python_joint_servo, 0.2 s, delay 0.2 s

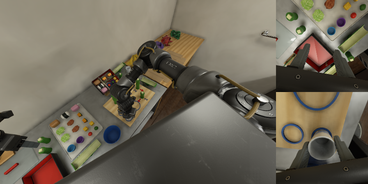R joints 82 8 -119 116 -65 -20 60, 354 -90 60, 0 0 -100, -69 -72 0, 53. L joints 116 57 -120 135 -75 4 -50, 381 360 255, 0 0 -100, -57 -82 0, 54. Torso joints 877. Base. Camera 113 -35 712, 50 -28 -82, -49 -87 0
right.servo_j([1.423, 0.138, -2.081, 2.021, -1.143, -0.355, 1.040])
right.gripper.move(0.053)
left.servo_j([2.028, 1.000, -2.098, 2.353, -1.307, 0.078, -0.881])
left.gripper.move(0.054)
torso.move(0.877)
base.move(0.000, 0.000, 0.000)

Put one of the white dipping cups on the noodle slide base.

right.servo_j([1.420, 0.138, -2.082, 2.018, -1.142, -0.356, 1.037])
right.gripper.move(0.072)
left.servo_j([2.028, 1.000, -2.098, 2.352, -1.307, 0.079, -0.882])
